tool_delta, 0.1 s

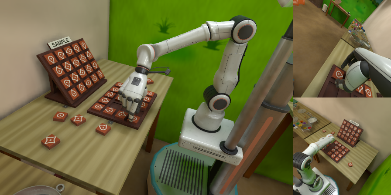R 20 550 685, -1 100 -2, -35 -2 -94, 30, tips 21 32 176, 21 102 178, 9 64 90, -14 60 80, -31 59 72. Base. Camera 602, 8 55 83, 99 -14 0

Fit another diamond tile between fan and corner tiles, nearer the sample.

R488514481500499501506t500495500i500503500m500499508r500498505l500498505 B500500500
